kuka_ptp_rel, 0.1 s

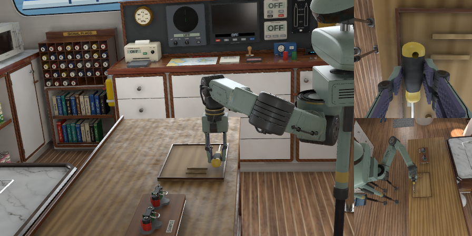R joints -61 112 74 132 63 87 -156, 550 -61 51, 0 1 -100, 99 -12 0, 33. Torso joints 619. Base. Camera 584 1419 685, 6 -95 -31, -100 -4 -7

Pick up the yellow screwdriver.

PTP_REL {A1 0.64, A2 1.98, A3 -1.99, A4 -2.23, A5 -1.94, A6 2.70, A7 1.01}
GRIP(0.0)
